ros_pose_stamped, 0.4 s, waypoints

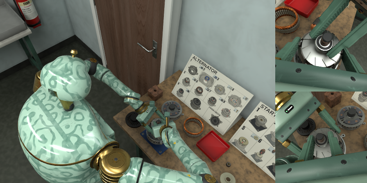R 396 -96 186, 33 70 -64, 91 -41 1, 32. L 397 -95 149, 22 -75 -62, -96 -26 -2, 93. Base. Camera -71 -521 1283, 38 47 -80, 76 -65 -3
right_pose: {position: {x: 0.3959, y: -0.0956, z: 0.1859}, orientation: {x: -0.759, y: -0.493, z: -0.362, w: 0.225}}
right_gripper: {position: 0.0317}
left_pose: {position: {x: 0.3973, y: -0.0948, z: 0.1493}, orientation: {x: 0.714, y: -0.548, z: 0.350, w: 0.258}}
left_gripper: {position: 0.0929}
base: {forward: 0.0000, left: 0.0000, turn_left: 0.000}

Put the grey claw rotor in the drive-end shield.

right_pose: {position: {x: 0.3943, y: -0.0943, z: 0.1599}, orientation: {x: -0.761, y: -0.494, z: -0.358, w: 0.222}}
right_gripper: {position: 0.0216}
left_pose: {position: {x: 0.3973, y: -0.0948, z: 0.1253}, orientation: {x: 0.712, y: -0.545, z: 0.354, w: 0.264}}
left_gripper: {position: 0.0827}
base: {forward: 0.0001, left: 0.0005, turn_left: -0.001}
